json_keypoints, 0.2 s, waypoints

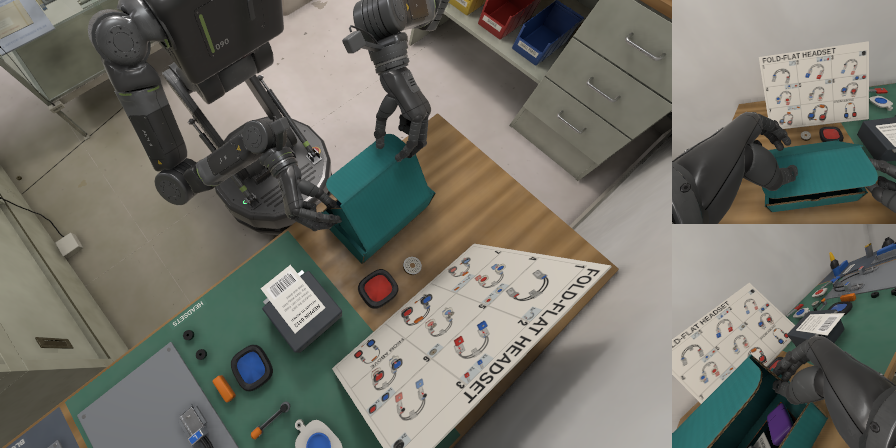R 580 -102 907, 80 49 -33, 52 -85 0, 2, tips 16 38 125, 26 56 127, 6 54 125, -10 43 56, -22 42 50. L 575 48 1002, 20 -47 -86, -97 -23 -10, 31, tips 15 -24 125, 23 -70 126, 6 -70 126, -10 -40 66, -21 -39 60. Base. Camera 799 -266 1581, -28 21 -94, 64 77 -2
{"right": {"points": [483.3, -160.7, 947.2, 574.1, -92.2, 907.3, 585.6, -111.2, 907.3], "thumb": [16.5, 37.9, 124.8], "index": [25.5, 55.7, 126.7], "middle": [6.3, 54.5, 125.3], "ring": [-10.0, 43.0, 56.1], "little": [-21.9, 42.0, 50.5]}, "left": {"points": [551.0, 104.0, 1105.1, 550.0, 41.8, 999.4, 599.4, 53.5, 1004.3], "thumb": [14.9, -23.7, 124.5], "index": [23.4, -69.8, 125.6], "middle": [5.9, -69.6, 125.7], "ring": [-9.8, -40.0, 66.2], "little": [-21.0, -38.8, 59.7]}, "base": [0.0, 0.0, 0.000]}

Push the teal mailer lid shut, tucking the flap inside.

{"right": {"points": [484.6, -160.6, 945.8, 574.7, -92.1, 904.8, 585.3, -109.0, 904.7], "thumb": [16.9, 52.0, 119.5], "index": [21.6, 42.8, 121.8], "middle": [6.0, 50.3, 123.4], "ring": [-10.1, 43.2, 56.1], "little": [-21.4, 41.5, 50.7]}, "left": {"points": [582.2, 77.1, 1115.1, 556.3, 34.4, 1003.0, 607.2, 37.9, 1001.5], "thumb": [14.8, -23.4, 124.5], "index": [23.5, -70.0, 126.0], "ring": [-9.9, -40.0, 65.6], "little": [-20.7, -38.7, 59.8]}, "base": [0.2, -0.2, 0.000]}
